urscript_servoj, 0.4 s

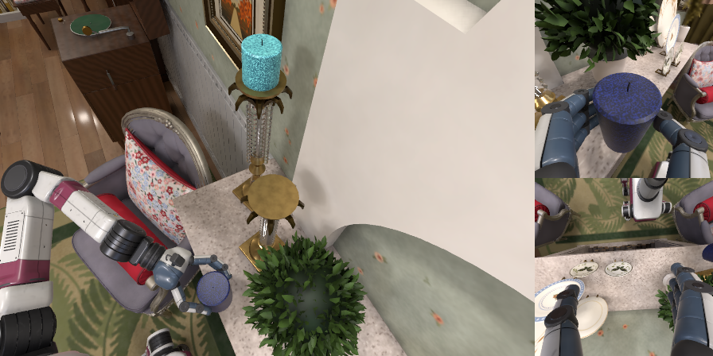R joints 170 23 41 68 -29 -112 -63, 444 -241 344, 0 0 -100, 0 100 0, 126, tips 0 -75 145, 23 74 147, 0 74 147, -23 74 147. L joints 138 74 67 139 -92 -28 115, 472 124 144, 57 -73 -38, -79 -62 0, 67, tips 0 44 145, 23 -38 147, 0 -40 146, -23 -40 147. Torso joints 209. Camera 485 -30 847, 30 45 -84, 88 -48 5
servoj([2.9609, 0.3946, 0.7133, 1.1859, -0.5131, -1.9509, -1.1081]) # right
rq_move(0) # right
set_thumb([0.000, -0.075, 0.145]) # right
set_index([0.023, 0.074, 0.147]) # right
set_middle([0.000, 0.074, 0.147]) # right
set_ring([-0.023, 0.074, 0.147]) # right
servoj([2.4115, 1.2866, 1.1619, 2.4243, -1.6046, -0.4946, 2.0034]) # left
rq_move(120) # left
set_thumb([0.000, 0.044, 0.145]) # left
set_index([0.023, -0.038, 0.147]) # left
set_middle([0.000, -0.040, 0.146]) # left
set_ring([-0.023, -0.040, 0.147]) # left
set_torso([0.209])

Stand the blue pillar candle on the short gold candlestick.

servoj([2.9611, 0.3961, 0.7127, 1.1875, -0.5137, -1.9500, -1.1084]) # right
servoj([2.5372, 1.2647, 1.2332, 2.3547, -1.4221, -0.6171, 1.9821]) # left
rq_move(151) # left
set_thumb([0.000, 0.018, 0.140]) # left
set_index([0.023, -0.023, 0.144]) # left
set_middle([0.000, -0.023, 0.144]) # left
set_ring([-0.023, -0.024, 0.145]) # left
